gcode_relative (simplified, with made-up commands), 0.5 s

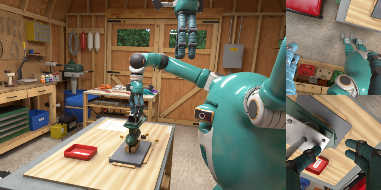R 443 -61 242, 1 1 -100, -43 90 0, 44, tips 0 -31 146, 12 30 146, -12 30 147. L 305 316 505, 0 0 -100, 0 -100 0, 126, tips 0 75 145, 12 -74 147, -12 -74 147. Base. Camera 384 862 485, 3 -98 -17, -100 -4 5

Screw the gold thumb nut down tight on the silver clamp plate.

T1 G91 G1 X30.5 Y2.2 Z0.3 A0.0 B0.0 C0.0 S44.5
M100 (base) -0.1 0.3 0.0
